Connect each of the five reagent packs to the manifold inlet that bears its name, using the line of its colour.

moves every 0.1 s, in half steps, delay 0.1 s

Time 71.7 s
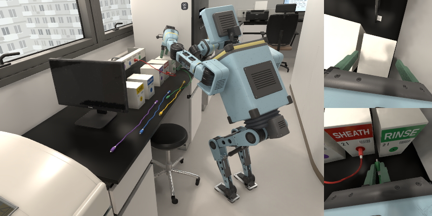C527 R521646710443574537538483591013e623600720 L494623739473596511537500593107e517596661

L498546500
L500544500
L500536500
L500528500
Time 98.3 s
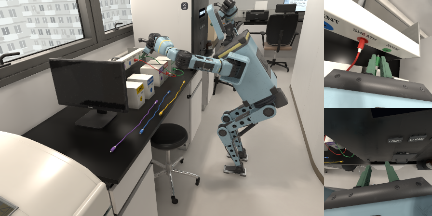C527 R598573774437577510516501599040e652585819 L452613706450572548533464587013e526601624

L501496488
hold
hold
hold
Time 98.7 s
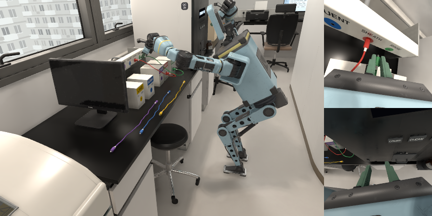C527 R598573774437577510516501599040e652585819 L453612703454573551532460586013e526600621

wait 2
L500504508
L501508520
L504514534
L506518546
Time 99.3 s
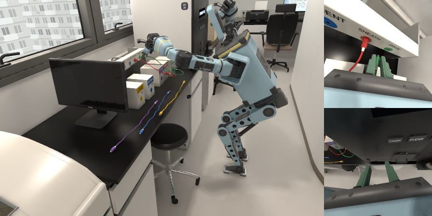C527 R598573774437577510516501599040e652585819 L453613706454573551532460586013e526601623

L502518548
L498514544
L492510530
L487504517
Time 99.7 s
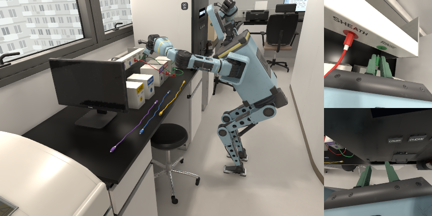C527 R598573774437577510516501599040e652585819 L453617715454573551532460586013e525602631

hold
L498500502
hold
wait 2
L498498498
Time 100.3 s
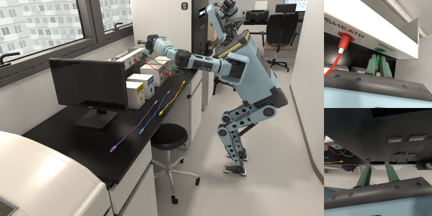C527 R598573774437577510516501599040e652585819 L452617717454573551532460586013e525602634

L496496498502500500500
L494494500
L492498502
L490498503
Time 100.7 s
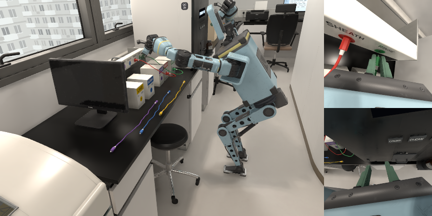C527 R598573774437577510516501599040e652585819 L451616717454572552532459586013e526602635

L490498505500500502500
L490498505
L490498503500498504500
L488496503
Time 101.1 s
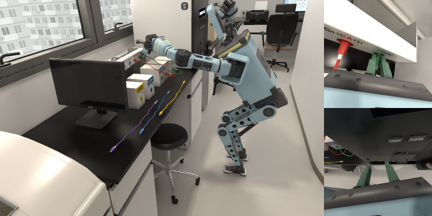C527 R598573774437577510516501599040e652585819 L449616718454572552532459586013e526602638

L484496505502500504500
L480494507
L476494507504498508500
L472496509
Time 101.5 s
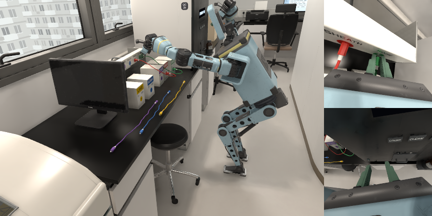C527 R598572774437577510516501599040e652585819 L448615718454572552532460586014e526602640

L471502512
L469504514
L492506504500500500500
hold
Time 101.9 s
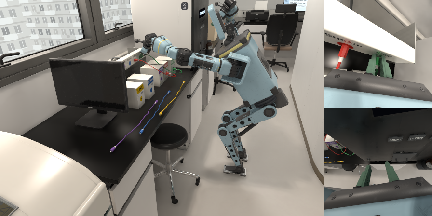C527 R599572773437577510516501599040e652585819 L448614718454572552533460585013e527601642

hold
hold
hold
hold
